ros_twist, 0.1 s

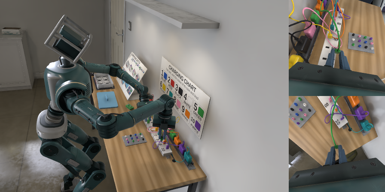R 463 -450 178, 0 -1 -100, 92 -38 0, 11. L 498 -143 65, 1 -69 -72, -100 -1 0, 16. Base. Camera 54 -1257 910, 30 82 -49, 95 -31 6

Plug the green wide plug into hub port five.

right_twist: {linear: {x: 0.000, y: 0.000, z: 0.000}, angular: {x: 0.00, y: 0.00, z: 0.00}}
right_gripper: {position: 0.000}
left_twist: {linear: {x: 0.082, y: -0.048, z: -0.029}, angular: {x: 0.12, y: -0.01, z: 0.09}}
left_gripper: {position: 0.000}
cmd_vel: {linear: {x: 0.000, y: 0.000}, angular: {z: 0.00}}
